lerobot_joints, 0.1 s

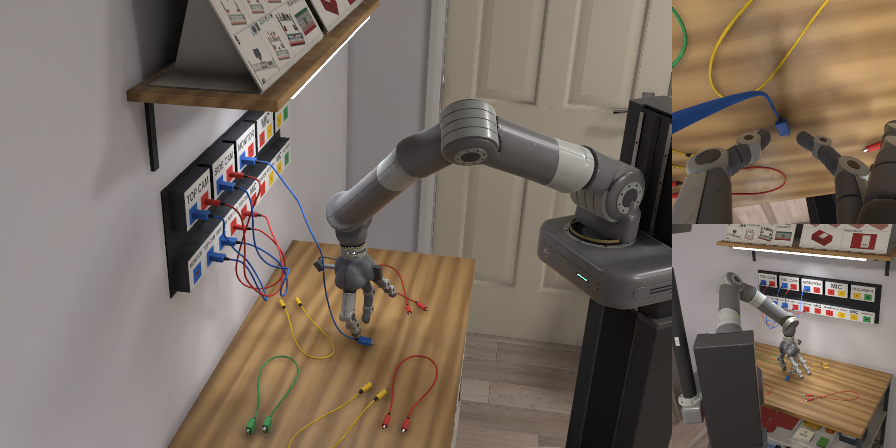R joints -7 61 -47 103 -107 -60 -96, 505 -246 843, -9 6 -99, -74 -67 3, 34, tips 0 -30 176, 30 125 157, 0 27 178, -30 125 157. Torso joints 826. Base. Camera 1164 1232 1852, -34 -84 -42, -93 37 1
{"j1.pos": -6.7, "j2.pos": 60.8, "j3.pos": -46.9, "j4.pos": 103.2, "j5.pos": -107.3, "j6.pos": -59.8, "j7.pos": -95.7, "grip.pos": 23, "thumb_x.pos": 0.0, "thumb_y.pos": -30.2, "thumb_z.pos": 175.5, "index_x.pos": 30.3, "index_y.pos": 125.0, "index_z.pos": 156.7, "middle_x.pos": 0.0, "middle_y.pos": 27.4, "middle_z.pos": 178.1, "ring_x.pos": -30.3, "ring_y.pos": 124.8, "ring_z.pos": 156.8, "t1.pos": 825.8, "forward.pos": 0.0, "left.pos": 0.0, "turn_left.pos": 0.0}

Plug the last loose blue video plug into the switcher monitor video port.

{"j1.pos": -6.7, "j2.pos": 61.5, "j3.pos": -46.3, "j4.pos": 103.1, "j5.pos": -107.1, "j6.pos": -58.8, "j7.pos": -97.9, "grip.pos": 22, "thumb_x.pos": 0.0, "thumb_y.pos": -29.9, "thumb_z.pos": 175.2, "index_x.pos": 30.3, "index_y.pos": 125.3, "index_z.pos": 156.9, "middle_x.pos": 0.0, "middle_y.pos": 27.4, "middle_z.pos": 178.2, "ring_x.pos": -30.3, "ring_y.pos": 125.1, "ring_z.pos": 156.2, "t1.pos": 825.7, "forward.pos": 0.0, "left.pos": 0.0, "turn_left.pos": 0.0}
